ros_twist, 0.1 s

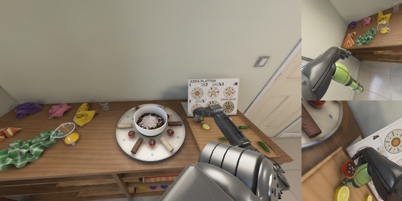R 257 -669 37, -10 -26 -96, 93 -37 0, 42, tips 15 8 124, 15 88 126, 7 44 74, -10 40 66, -21 39 60. L 290 439 469, 0 0 -100, -100 0 0, 96, tips 15 12 123, 21 -106 124, 4 -106 125, -13 -107 122, -28 -104 102. Base. Head -40 37. Camera 86 -56 614, 61 -51 -60, -64 -77 0

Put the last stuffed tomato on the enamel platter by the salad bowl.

right_twist: {linear: {x: 0.000, y: 0.000, z: 0.000}, angular: {x: 0.00, y: 0.00, z: 0.00}}
right_gripper: {position: 0.037}
right_thumb: {thumb_x: -0.001, thumb_y: 0.010, thumb_z: 0.000}
right_index: {index_x: 0.000, index_y: -0.010, index_z: 0.000}
right_middle: {middle_x: 0.000, middle_y: 0.000, middle_z: 0.000}
right_ring: {ring_x: 0.000, ring_y: 0.000, ring_z: 0.000}
right_little: {little_x: 0.000, little_y: 0.000, little_z: 0.000}
left_twist: {linear: {x: 0.000, y: 0.000, z: 0.000}, angular: {x: 0.00, y: 0.00, z: 0.00}}
left_gripper: {position: 0.096}
left_thumb: {thumb_x: 0.000, thumb_y: 0.000, thumb_z: 0.000}
left_index: {index_x: 0.000, index_y: 0.000, index_z: 0.000}
left_middle: {middle_x: 0.000, middle_y: 0.000, middle_z: 0.000}
left_ring: {ring_x: 0.000, ring_y: 0.000, ring_z: 0.000}
left_little: {little_x: 0.000, little_y: 0.000, little_z: 0.000}
cmd_vel: {linear: {x: 0.000, y: 0.000}, angular: {z: 0.00}}
head: {pan: 0.00, tilt: 0.00}
